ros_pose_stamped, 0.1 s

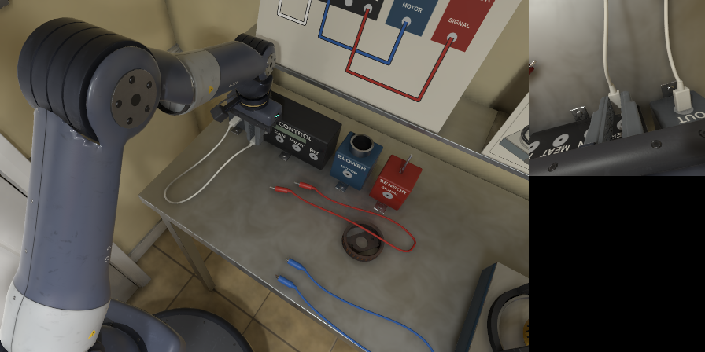R 595 -94 52, 0 1 -100, 28 96 1, 13. Base. Camera 126 -275 671, 51 17 -84, 31 -95 -1
pose: {position: {x: 0.5951, y: -0.0943, z: 0.0524}, orientation: {x: -0.143, y: -0.990, z: -0.005, w: 0.001}}
gripper: {position: 0.0127}
base: {forward: 0.0000, left: 0.0000, turn_left: 0.000}

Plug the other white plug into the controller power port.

pose: {position: {x: 0.6058, y: -0.0970, z: 0.0496}, orientation: {x: -0.143, y: -0.990, z: -0.002, w: -0.004}}
gripper: {position: 0.0033}
base: {forward: 0.0001, left: 0.0000, turn_left: 0.000}
